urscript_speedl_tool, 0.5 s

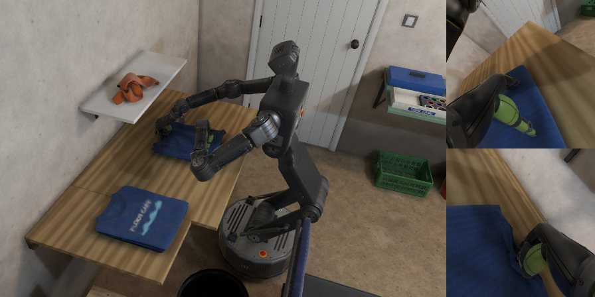R -250 1313 1606, -7 100 -2, -96 -7 -27, 0, tips 21 44 80, 17 48 125, 6 44 75, -10 40 66, -22 39 60. L 20 1284 1533, 1 100 1, -25 1 -97, 96, tips 15 12 123, 21 -105 124, 4 -106 125, -13 -106 122, -28 -104 102. Base. Camera 1327, 5 65 76, 100 -7 0

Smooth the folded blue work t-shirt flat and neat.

speedl(in_tool([0.000, 0.000, 0.000, 0.00, 0.00, 0.00]), a=5) # right
rq_move(255) # right
set_thumb([0.000, 0.000, 0.000]) # right
set_index([0.000, 0.000, 0.000]) # right
set_middle([0.000, 0.000, 0.000]) # right
set_ring([0.000, 0.000, 0.000]) # right
set_little([0.000, 0.000, 0.000]) # right
speedl(in_tool([0.000, 0.001, 0.011, 0.00, 0.00, 0.00]), a=5) # left
rq_move(0) # left
set_thumb([0.000, 0.000, 0.000]) # left
set_index([0.000, 0.000, 0.000]) # left
set_middle([0.000, 0.000, 0.000]) # left
set_ring([0.000, 0.000, 0.000]) # left
set_little([0.000, 0.000, 0.000]) # left
set_base([0.000, 0.000, 0.000])
